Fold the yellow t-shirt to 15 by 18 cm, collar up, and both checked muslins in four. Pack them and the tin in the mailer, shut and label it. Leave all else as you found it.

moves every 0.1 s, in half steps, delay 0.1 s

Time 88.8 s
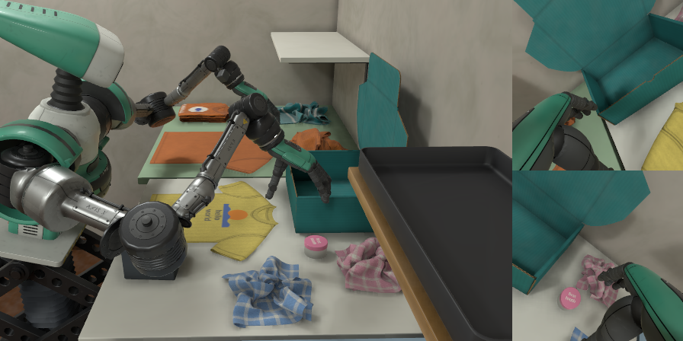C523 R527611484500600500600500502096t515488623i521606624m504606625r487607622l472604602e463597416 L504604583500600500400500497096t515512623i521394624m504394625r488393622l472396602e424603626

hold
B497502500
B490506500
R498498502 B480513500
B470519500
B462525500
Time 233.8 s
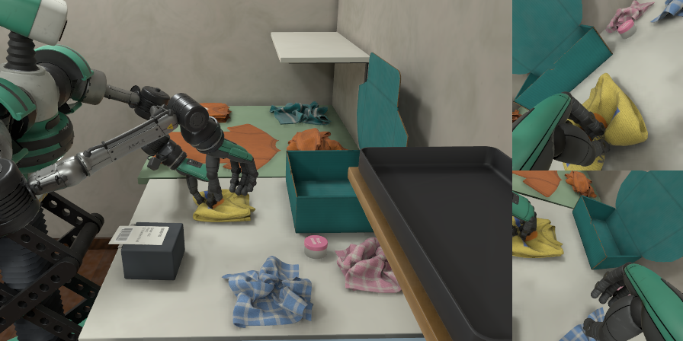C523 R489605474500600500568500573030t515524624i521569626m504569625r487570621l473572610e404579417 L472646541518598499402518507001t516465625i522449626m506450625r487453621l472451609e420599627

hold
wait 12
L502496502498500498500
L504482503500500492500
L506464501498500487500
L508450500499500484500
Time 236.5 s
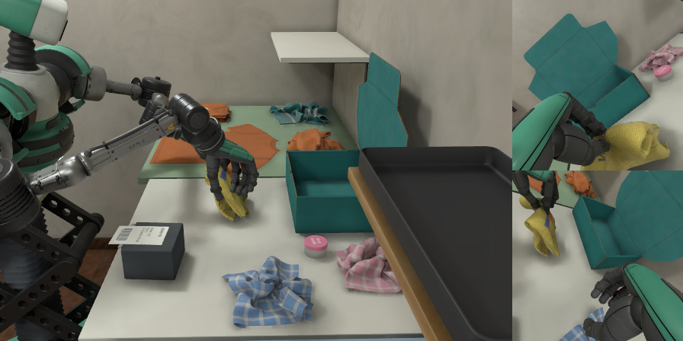C523 R490605474500600500568500573030t515524624i521569626m504569625r487570621l473572610e404579417 L483617543545589498411545505001t516464625i522448626m506449625r487453621l472451609e422591629

L525452509500500490500e505478505
L524452511500500492500e505474505
L524452513499498494500
L522452514499498496500
L521452516501498496500
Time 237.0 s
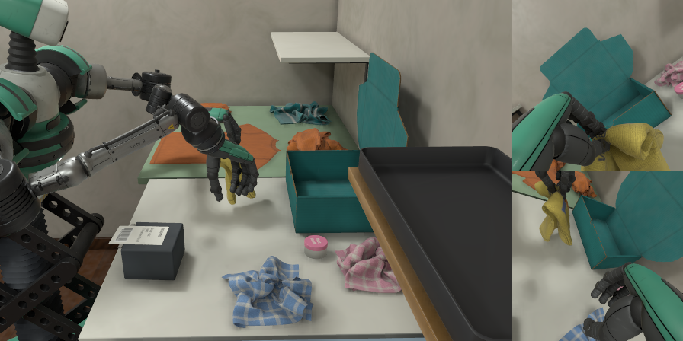C523 R490605474500600500568500573030t515524624i521569626m504569625r487570621l473572610e404579417 L489605545551586498414551504001t516464625i522448626m506449626r487453621l472451609e423586630

L523454519501498496500
L523456521499498496500
L522456523499498494500
L522456525e496476511
L522456525501500496500
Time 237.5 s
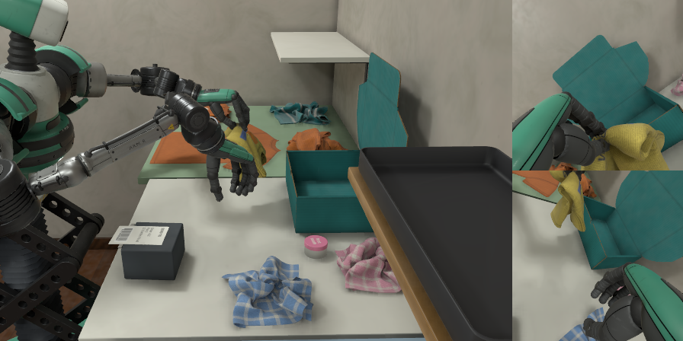C523 R490605474500600500568500573030t515524624i521569626m504569625r487570621l473572610e404579417 L496592551555584499416555502001t516464625i522448626m506449626r487453621l472451609e423582632

L522458525501500496500
L518466522499498496500
L515472517
L510480512
L505490507500500498500
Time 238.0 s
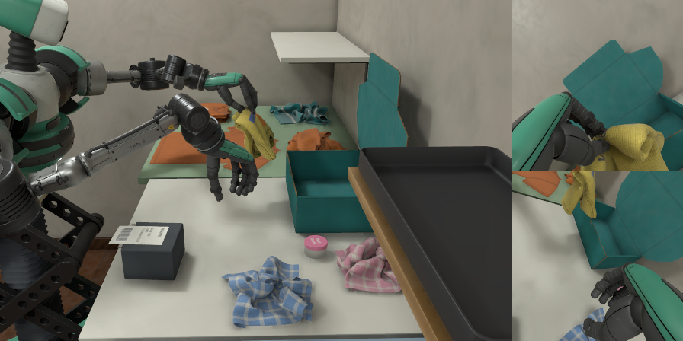C523 R490605474500600500568500573030t515524624i521569626m504569625r487570621l473572610e404579417 L501583556557582499418557501001t516464625i522448626m506449626r487453621l472451609e421578635

hold
hold
hold
hold
hold
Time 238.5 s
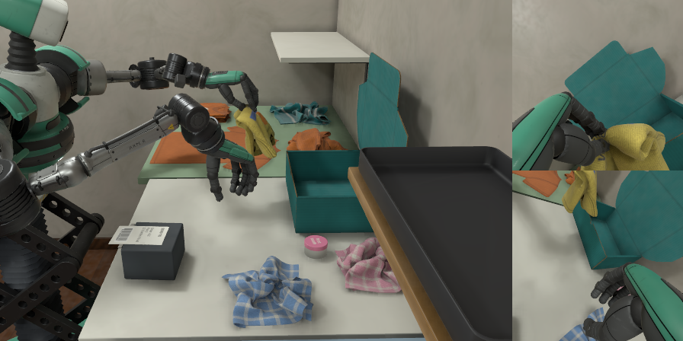C523 R490605474500600500568500573030t515524624i521569626m504569625r487570621l473572610e404579417 L501582557557582499418557501001t516464625i522448626m506449626r487453621l472451609e421577635

hold
hold
hold
hold
hold
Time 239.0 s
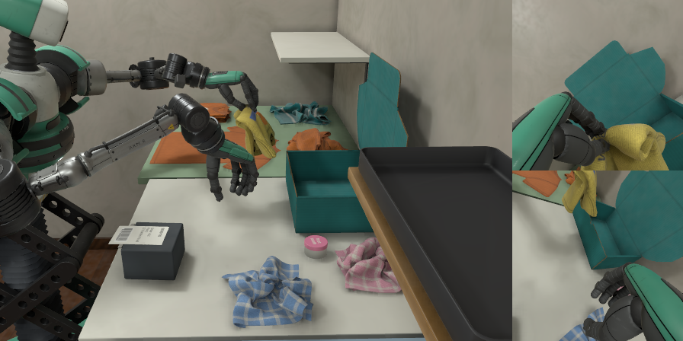C523 R490605474500600500568500573030t515524624i521569626m504569625r487570621l473572610e404579417 L501583557557582499418557501001t516464625i522448626m506449626r487453621l472451609e421577635

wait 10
L498498502
L497498504 B501498500
L495498507 B502497500
L494500509 B503496500
L494500509 B503495500
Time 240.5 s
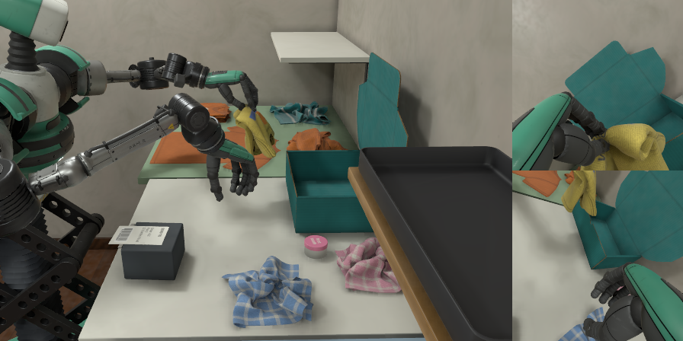C523 R490605474500600499568501573030t515524624i521569626m504569625r487570621l473572610e404579417 L501582557558582499418558501001t516464625i522448626m506449626r487453621l472451609e421577635

L491500513 B504493500
L489498514 B505492500
L488498518 B506491500
L488500518 B506490500
L486500522 B507489500
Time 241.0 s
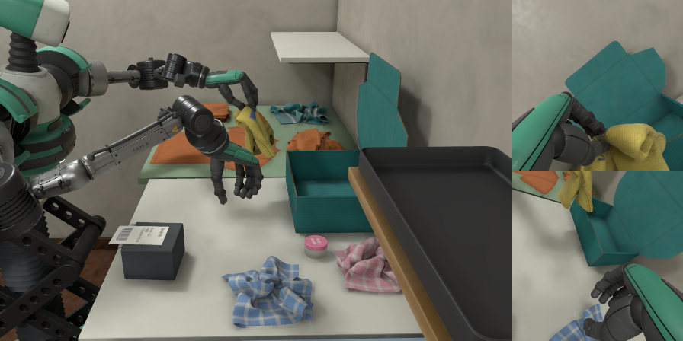C523 R492605470500600500568500573030t515524624i521569626m504569625r487570621l473572610e407579413 L501582557558582499418558501001t516464625i522448626m506449626r487453621l472451609e420577635

L483500523 B507489500
L483500525e478492520 B508488500
L483500525e475490522 B508487500
L481498525 B509486500
L481500527 B509486500
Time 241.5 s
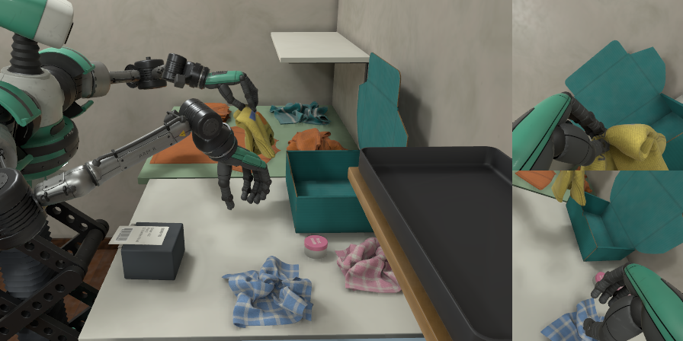C523 R496605465500600500568500573030t515524624i521569626m504569625r487570621l473572610e411579407 L501582557558582499418558501001t516464625i522448626m506449626r487453621l472451609e419577635

L480500529 B509486500
L480498529 B509486500
L480498529 B509485500
L480500529 B510485500
L481500527 B510485500
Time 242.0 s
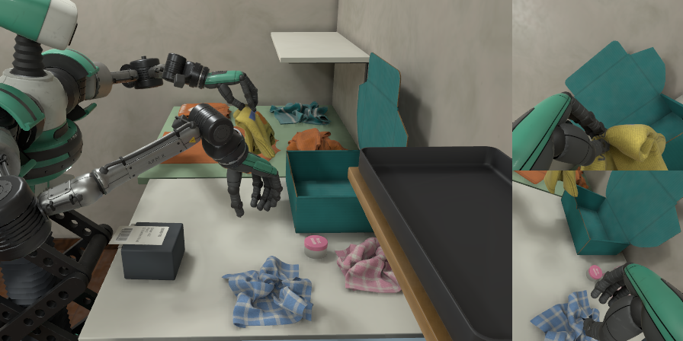C523 R501605457500600500568501573030t515524624i521569626m504569625r487570621l473572610e416579400 L501582557558582499418558501001t516464625i522448626m506449626r487453621l472451609e416576633

L481498527 B509486500
L482500529 B509486500
L480498529 B509487500
L481500525 B508487500
L485500524 B507488500
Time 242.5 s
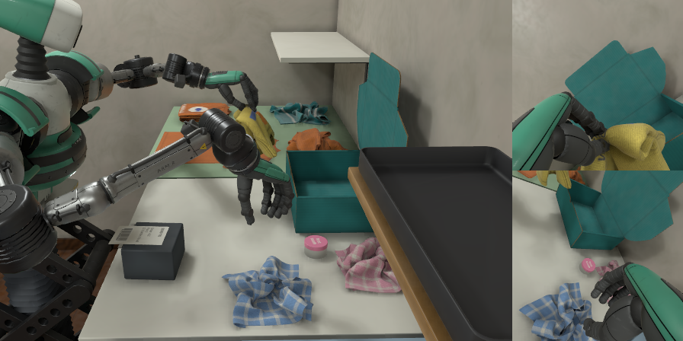C523 R506605449500600500568500573030t515524624i521569626m504569625r487570621l473572610e421579392 L501582557558582499418558501001t516464625i522448626m506449626r487453621l472451609e411575631

L485498524 B507488500
L484498521 B507489499
L486500520 B507490500
L489500516 B506491500
L491500517 B505492500
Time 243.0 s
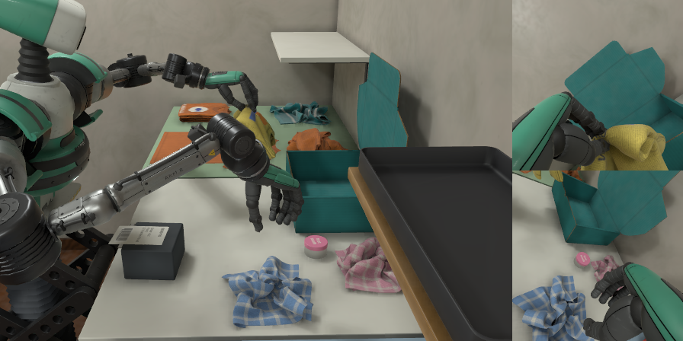C523 R510605443500600500568500573030t515524624i521569626m504569625r487570621l473572610e424579387 L501582557558582499418558501001t516464625i522448626m506449626r487453621l472451609e407573629

L491498515 B504493500
L490498510 B504495500
L492500509 B503496500
L497500507 B502497500
hold
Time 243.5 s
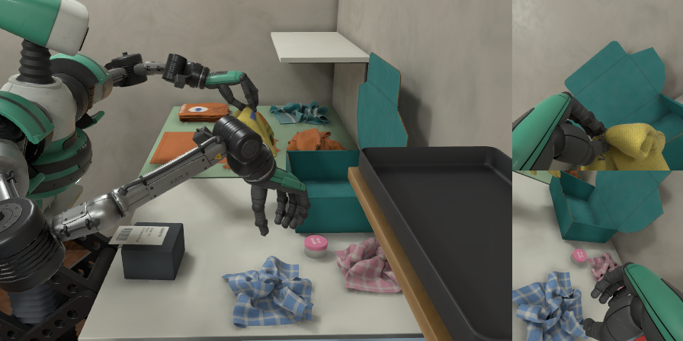C523 R512605440500600500568500573030t515524624i521569626m504569625r487570621l473572610e427579383 L501582557558582499418558501001t516464625i522448626m506449626r487453621l472451609e404572627

L498498502
hold
hold
hold
hold
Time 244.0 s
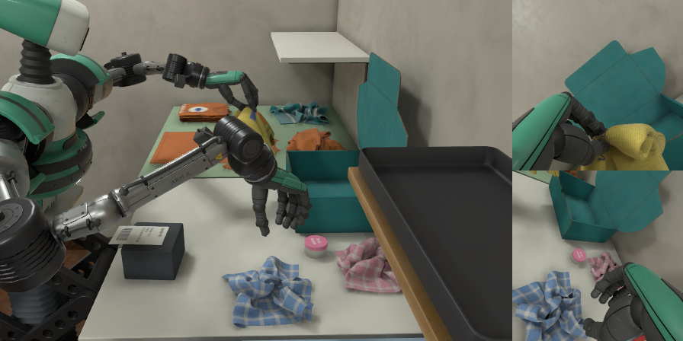C523 R512605440500600500568500573030t515524624i521569626m504569625r487570621l473572610e427579383 L501582557558582499418558501001t516464625i522448626m506449626r487453621l472451609e404572627

hold
hold
hold
L511498504
L525500509
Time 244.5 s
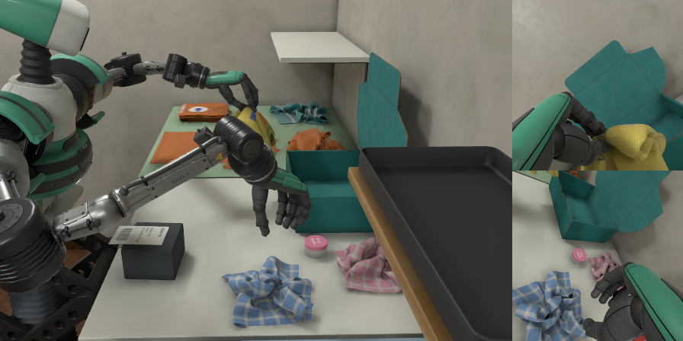C523 R513605440500600500568500573030t515524624i521569626m504569625r487570621l473572610e427579383 L501582557558582499418558501001t516464625i522448626m506449626r487453621l472451609e404572627

L538500513500498500500
L548500517
L554500516500498500500
L554502516
L552504516500498500500
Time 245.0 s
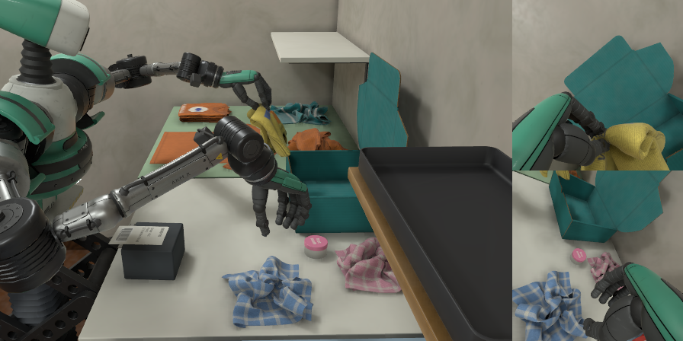C523 R513605440500600500568500573030t515524624i521569626m504569625r487570621l473572610e427579383 L511583561557582500418557501001t516464625i522448626m506449626r487453621l472451609e409573625

L552504516500496498500
L552504514
L555504513
L555506511500498500500
L553508510e534504482
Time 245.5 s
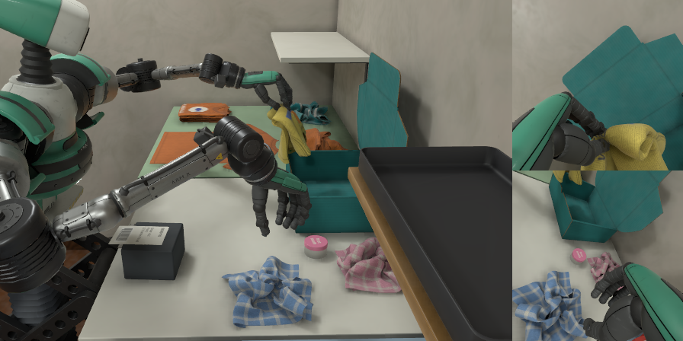C523 R513605440500600500568500573030t515524624i521569626m504569625r487570621l473572610e427579383 L525584565557582501418557499001t516464625i522448626m506449626r487453621l472451609e417576622

L551514508500498500500e532500484
L549518507500498500500e530506483
L548524505
L546526505500498502500
L542534504
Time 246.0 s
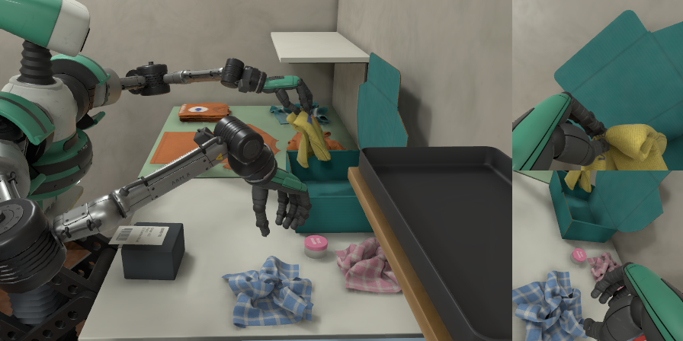C523 R513605440500600500568500573030t515524624i521569626m504569625r487570621l473572610e427579383 L539589567556583502417556498001t516464625i522448626m506449626r487453621l472451609e425578618

L540538506
L536542505500500500500
L530544502500498502500
L522548502501498506500
L516550501500500510500
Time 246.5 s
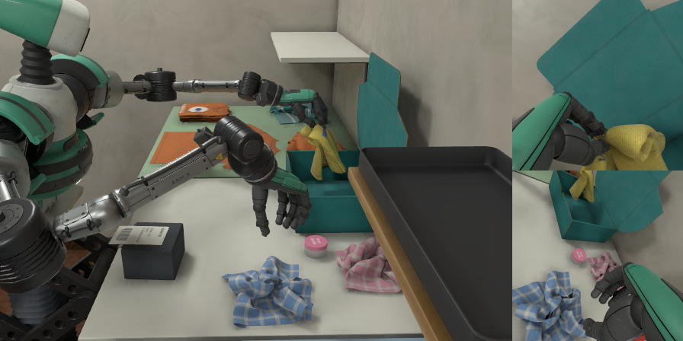C523 R513605440500600500568501573030t515524624i521569626m504569625r487570621l473572610e427579383 L549599568555584502416555497001t516464625i522448626m506449626r487453621l472451609e431582613

L512550500499500514500
L508552500499500518500e515500487
L504548501499500518500
L504542501499500514500
L502534500500500510500
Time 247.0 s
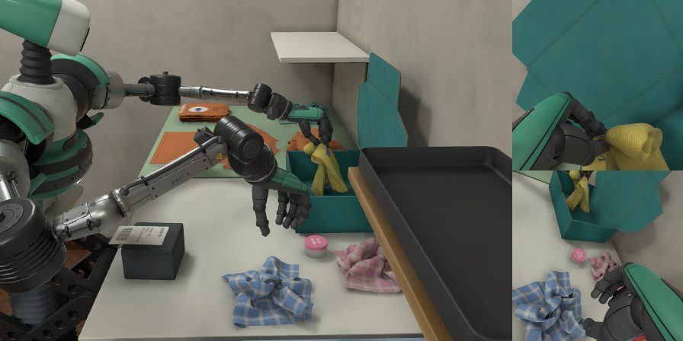C523 R513605440500600500568500573030t515524624i521569626m504569625r487570621l473572610e427579383 L552613568543590501410543497001t516464625i522448626m506449626r487453621l472451609e435583609

L500524498500500508500
L500512498
hold
hold
hold
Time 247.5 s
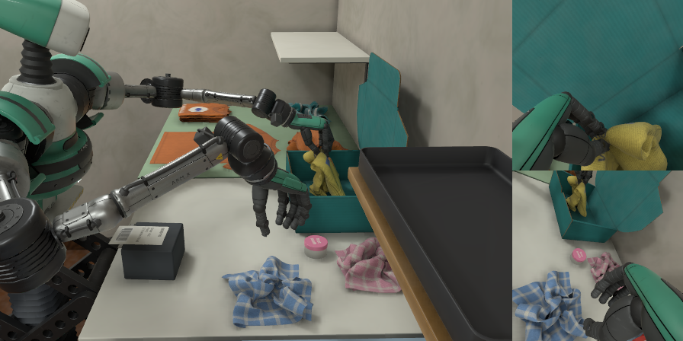C523 R513605440500600500568500573030t515524624i521569626m504569625r487570621l473572610e427579383 L552619568537593502407538497000t516464625i522448626m506449626r487453621l472451609e436585608

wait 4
L498488502499500496500
L500478502500500490500
L502466500501500484500
L506462499500500478500
L516462501501500474500
L526470501501500472500
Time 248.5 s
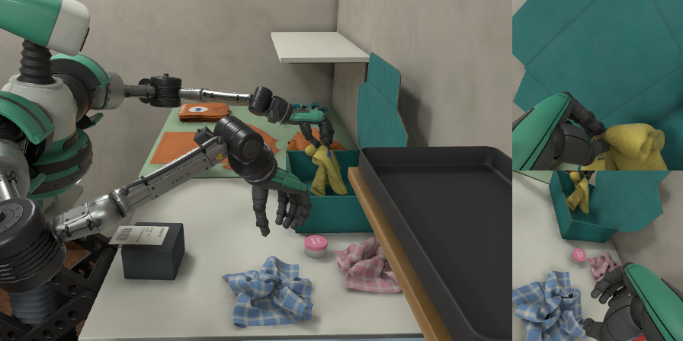C523 R513605440500600500568500573030t515524624i521569626m504569625r487570621l473572610e427579383 L553612568547588502412547496000t516464625i522448626m506449626r487453621l472451609e435585609

L535482501501500476500
L541488500500500480500e516510481
L544492502501500484500
L545496500501500484500
L544504502500498488500
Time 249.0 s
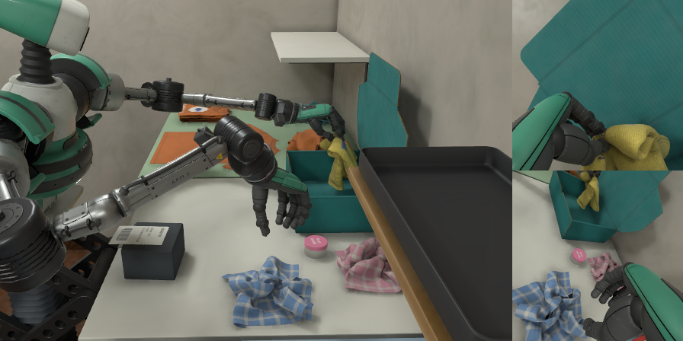C523 R513605440500600500568500573030t515524624i521569626m504569625r487570621l473572610e427578383 L563607568564577503423564497000t516464625i522448626m506449626r487453621l472451609e437588606

L542510502500498490500
L532514502500500492500
L518524499499500494500
L508522502501500496500
L500518500
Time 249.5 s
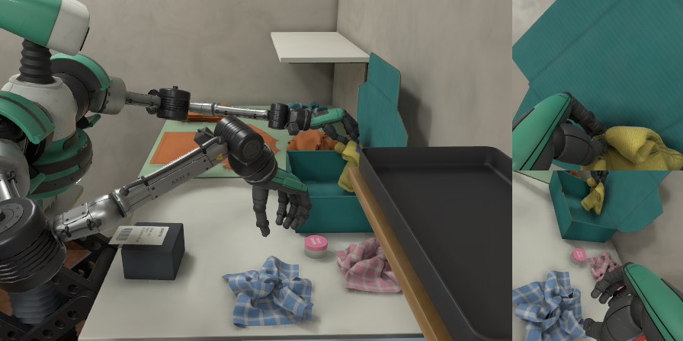C523 R513605439500600500568501573030t515524624i521569626m504569625r487570621l473572610e427578383 L572610569569572503428570497000t516464625i522448626m506449626r487453621l472451609e442593598

L498510502500500498500
hold
hold
hold
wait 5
L492500500500500502500
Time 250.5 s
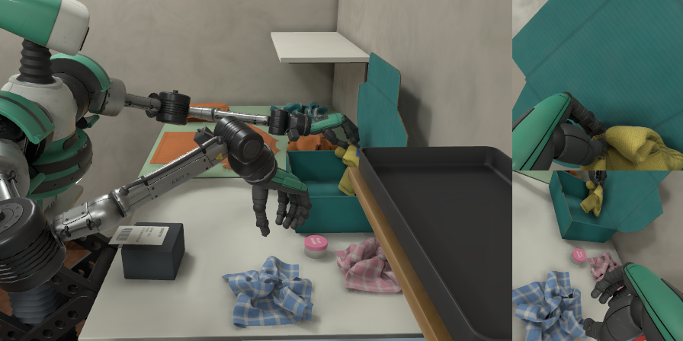C523 R513605440500600500568500573030t515524624i521569626m504569625r487570621l473572610e427578383 L572613569571571503429571497000t516464625i522448626m506449626r487453621l472451609e442595597

L484502499499500504500
L474506499501500506500
L468510498500500508500
L467512500500500510500
L468512498498500510500e485488524
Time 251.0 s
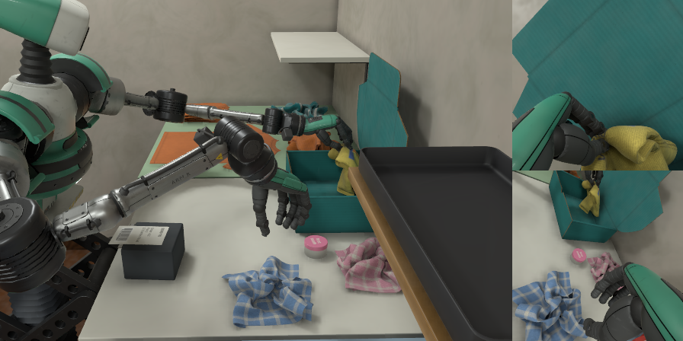C523 R513605440500600500568500573030t515524624i521569626m504569625r487570621l473572610e427578383 L567615568567574503426567497000t516464625i522448626m506449626r487453621l472451609e439594601

L467512500500500512500
L467514500499500514500
L470512498499500514500
L470514498499500516500
L474514499499500514500
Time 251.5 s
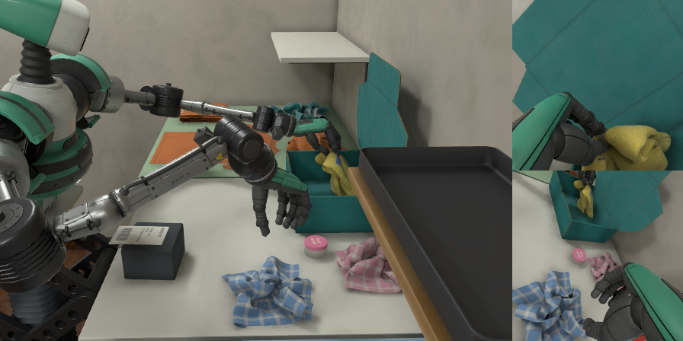C523 R513605440500600500568500573030t515524624i521569626m504569625r487570621l473572610e427579383 L558619568558581502419558496000t516464625i522448626m506449626r487453621l472451609e435591606

L478512500500500512500
L482510499500500510500
L486506499500502508500
L492504500
L498500502500500502500
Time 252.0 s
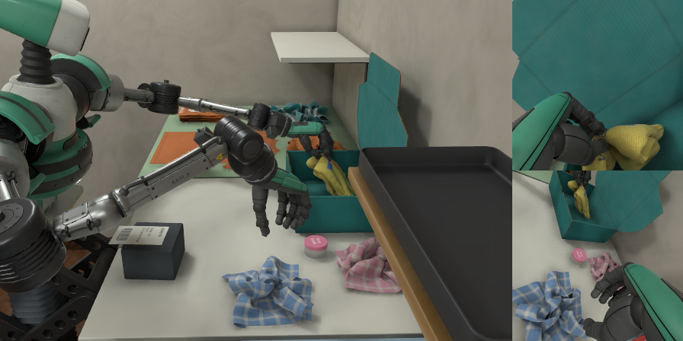C523 R513605440500600500568500573030t515524624i521569626m504569625r487570621l473572610e427579383 L553622568550586502414550497000t516464625i522448626m506449626r487453621l472451609e434589609

hold
hold
hold
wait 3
L494504499501500506500
L488508498499500514500
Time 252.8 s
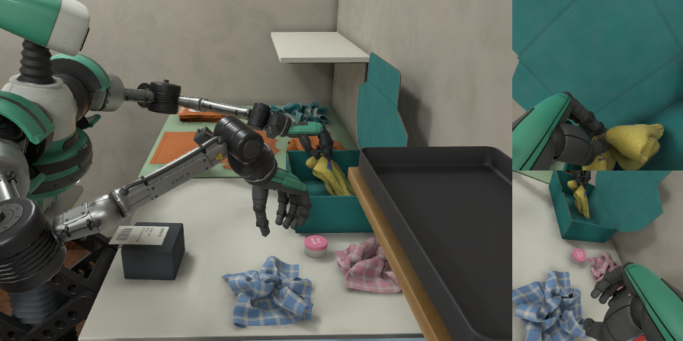C523 R513605440500600500568500573030t515524624i521569626m504569625r487570621l473572610e427579383 L553622568550587502414550496000t516464625i522448626m506449626r487453621l472451609e434589609

L482514499500500522500
L478520500499500526500
L478522500498500530500
L480524500500500531500
L484526499500500531500e516484489
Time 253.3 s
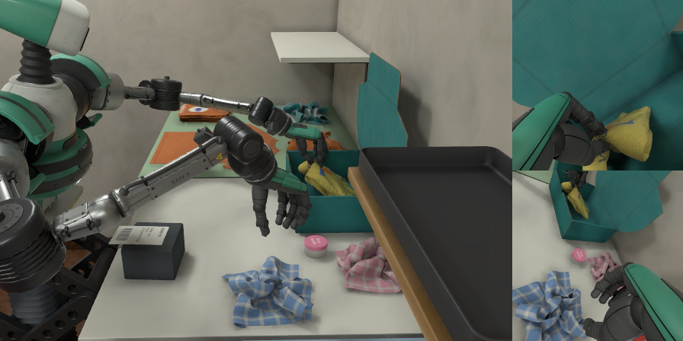C523 R513605440500600500568500573030t515524624i521569626m504569625r487570621l473572610e427579383 L548627568532595501406532496000t516464625i522448626m506449626r487453621l472451609e435587609

L486530499498500530500
L488528500498500530500
L490530498500502531500
L492532500500500531500
L494534499499500528500
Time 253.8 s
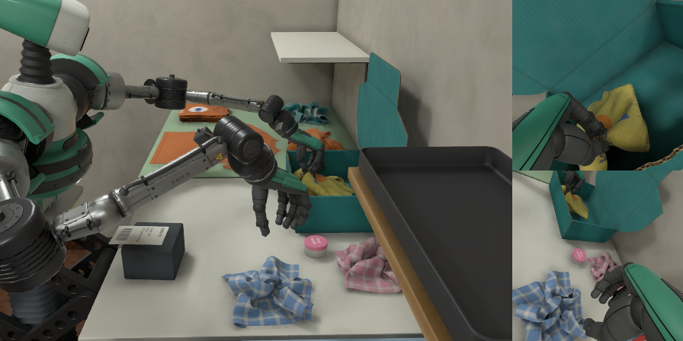C523 R513605440500600500568501573030t515524624i521569626m504569625r487570621l473572610e427579383 L543634568506600500400506496000t515464625i522448626m506449626r487453621l472451609e440585604

L496532499499500524500
L498526500500500520500
L498520500499500514500
L498514500500500510500
L500510500
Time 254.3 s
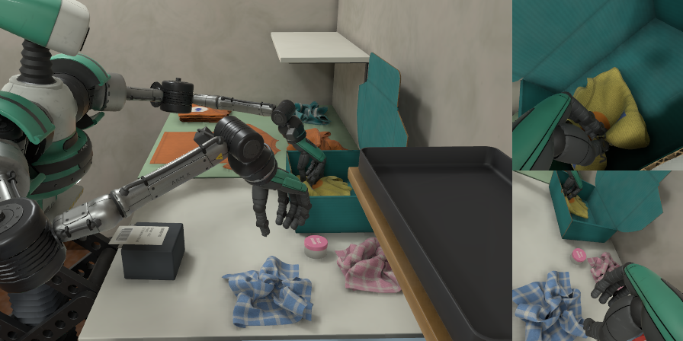C523 R513605440500600500568500573030t515524624i521569626m504569625r487570621l473572610e427579383 L542642567484599499401484496000t515464625i522448626m506449625r487453621l472451609e445585597

L500504500500500502500
hold
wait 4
L500500500t505460479i496524488
L502498500t503471487i498513494m499504497r500494501l499495501
L504498501500500498500t501493496i499496499m498492499r500489501l499487501
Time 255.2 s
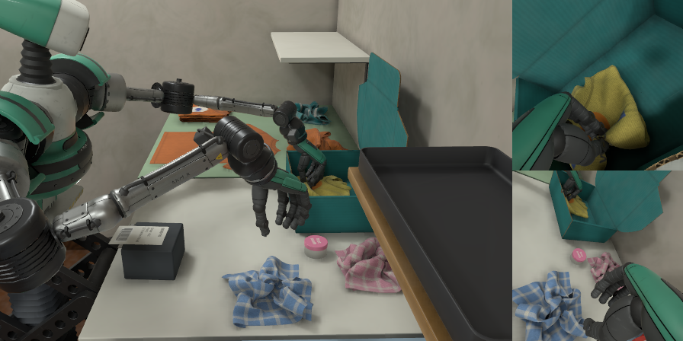C523 R513605439500600500568500573030t515524624i521569626m504569625r487570621l473572610e427579383 L541643568483598499402483496000t515464625i522448626m506449625r487453621l472451609e446586596

L504498501t500508499i499487499m498485500r499479502l500480501
L504498501500500498500t500511500i498487499m499486500r500484501l501485500
L506498501501500496500t500513501i499488499m499488501r500490499l501492499
L506498499t500506501i499495500m500496501r501495498l501498499
L504498501t500501500i500499500m500499500
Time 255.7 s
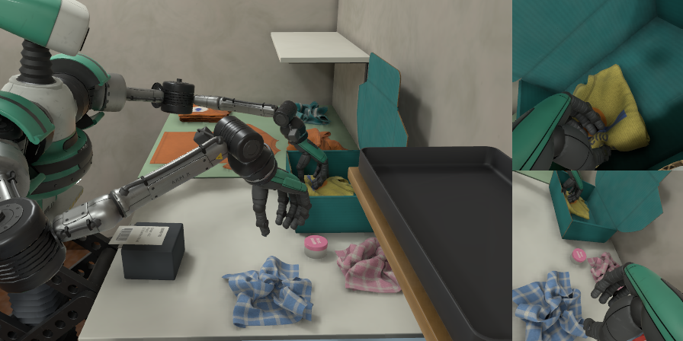C523 R513605440500600500568500573030t515524624i521569626m504569625r487570621l473572610e427579383 L543643568485599500401485496025t515473624i521433625m504433625r487434622l472432609e446586596

Lm500501500r500499500l500499500
L502498500498500498500r500501501
hold
hold
hold
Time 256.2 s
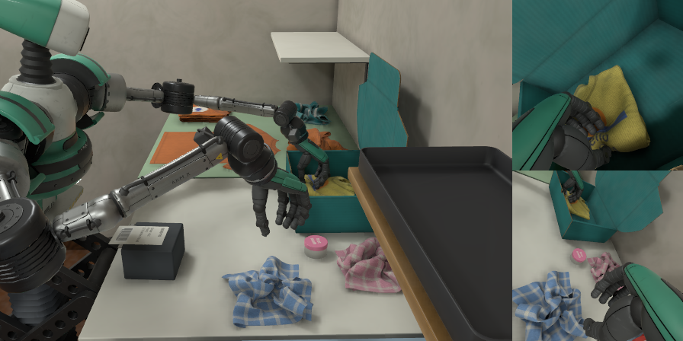C523 R513605440500600500568500573030t515524624i521569626m504569625r487570621l473572610e427579383 L544643568486599499401486496025t515473624i521433625m504433625r488433622l472431609e446586596

hold
L500488500500500498500
L502472500501500496500
L504456501501500494500
L504448501501502494500
L502444500500506492500e495476515
L500444502499512494500
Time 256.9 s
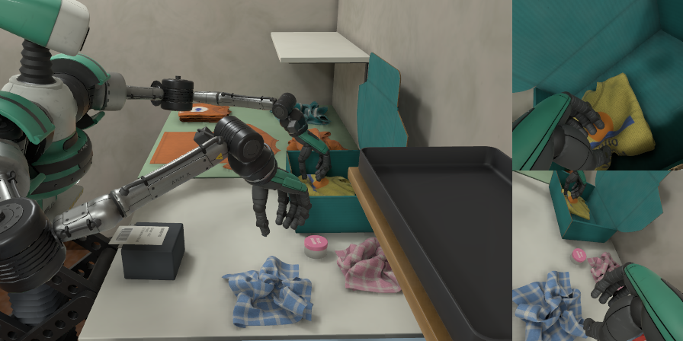C523 R513605440500600500568500573030t515524624i521569626m504569625r487570621l473572610e427579383 L544635568490599500401490496025t515473624i521433625m504433625r488433622l472431609e446584597

L496444501499516494500
L493444503499516494500
L491444504499518494500
L489446506499518494500
L486450508499516496500
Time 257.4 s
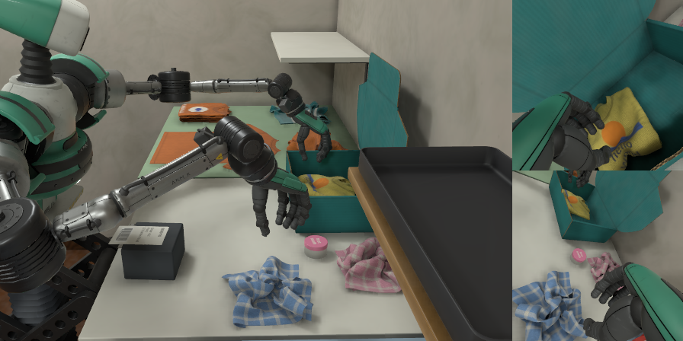C523 R513605440500600500568500573030t515524624i521569626m504569625r487570621l473572610e427579383 L544620568496600500401496509025t515473624i521433625m504433625r488433622l472431609e443579602

L487456506499514496500
L489466504501512496500
L491476504500508498500
L495486503500504500500
hold
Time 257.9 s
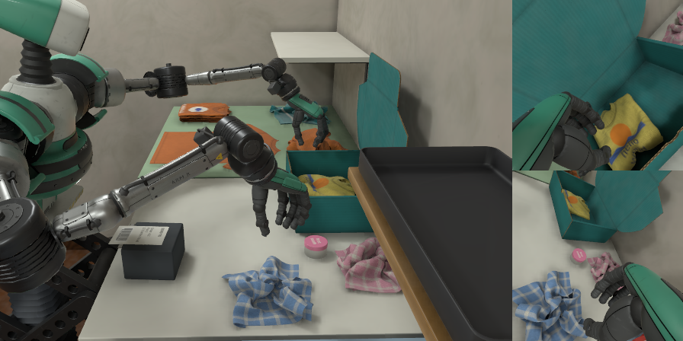C523 R513605440500600500568500573030t515524624i521569626m504569625r487570621l473572610e427579383 L541610570500600500402500521025t515473624i521433625m504433625r488433622l472431609e440576606

hold
hold
hold
L500500500500508500500t500503500i500497500m500497500r500497500l500497500
L500500500500516500500t500509500i500491500m500491500r500491500l500491500
L500500498500524500500t500514500i500486500m500486500r500486500l500487500
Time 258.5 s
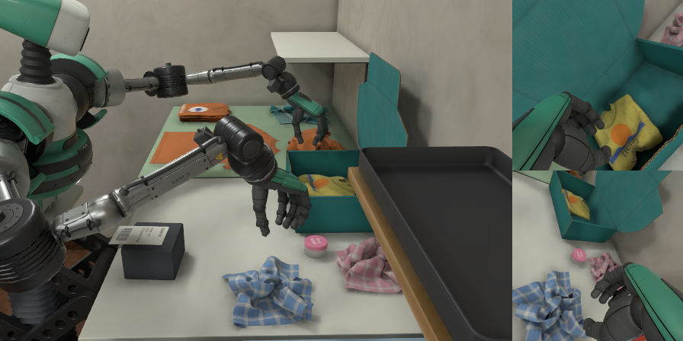C523 R513605440500600500568500573030t515524624i521569626m504569625r487570621l473572610e427579383 L541610570500600500402500522025t515473624i521433625m504433625r488433622l472431609e440576606

L500502498500532500500t500517500i500483500m500483500r500484500l500483500
L500502498498534500500t500515500i500485500m500485500r500486500l501488500
L498502498498534498500i500491500r500491500
L498504498500534498500l500497499
L500504498500534500500e513496486
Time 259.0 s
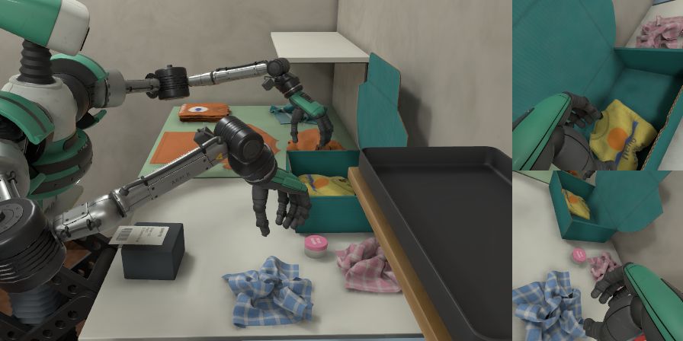C523 R513605440500600500568500573030t515524624i521569626m504569625r487570621l473572610e427579383 L541610569500600500411500546065t515493624i521413625m504413626r488413622l473411609e441578604

L500506498500534500500
L500506500500534500500
L500506500500534500500
L500506500500534500500
L500508498500534500500
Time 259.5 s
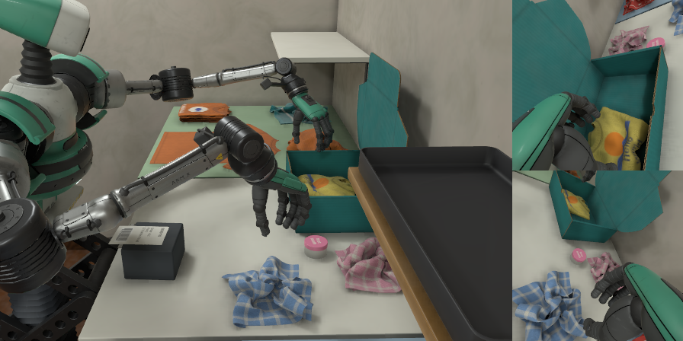C523 R513605440500600500568500573030t515524624i521569626m504569625r487570621l473572610e427579383 L541612569500600500430500571070t515495624i521411625m504411625r488411622l473412609e445577599

L498510498500534500500
L500510498502532500500
L500510500502532500500
L502512498500534500500
L502512498500534498500
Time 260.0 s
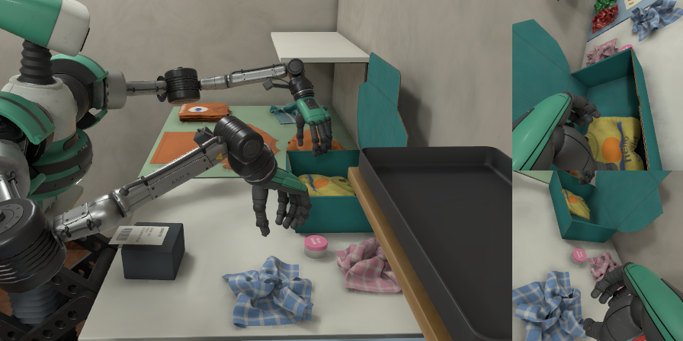C523 R513605440500600500568501573030t515524624i521569626m504569625r487570621l473572610e427579383 L541615569500600500457500590070t515495624i521411625m504411625r488411622l473412609e452576590

L500510498500526498500e536454399
L496506499502514500500e523458415
hold
hold
L499498504
